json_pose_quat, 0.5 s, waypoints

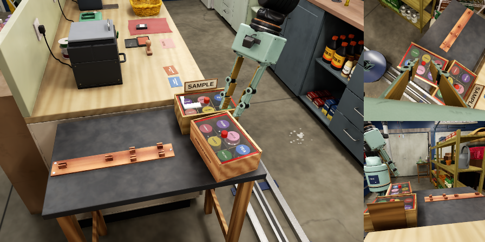R 663 423 207, -19 35 -92, 88 48 1, 42. Base. Camera 7 737 740, 75 -17 -64, -22 -98 0
{"arm": {"position": [0.663, 0.423, 0.207], "rotation": [0.174, -0.500, -0.842, -0.107], "gripper": 0.042}, "base": [0.000, 0.000, 0.000]}

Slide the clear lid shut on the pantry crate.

{"arm": {"position": [0.669, 0.415, 0.240], "rotation": [0.177, -0.499, -0.842, -0.104]}}
